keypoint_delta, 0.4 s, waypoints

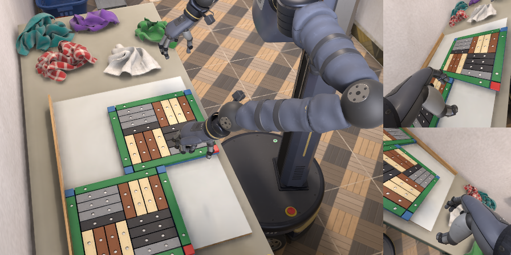R -50 932 1216, 0 100 0, -96 0 -30, 64, tips 15 7 124, 24 87 125, 6 87 125, -10 40 66, -21 39 59. L 10 931 768, 0 100 1, 92 0 -40, 64, tips 15 -8 124, 24 -86 125, 6 -87 125, -10 -40 66, -21 -39 60. Base. Camera 1810, 0 74 68, 100 0 0

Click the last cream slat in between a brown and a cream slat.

done
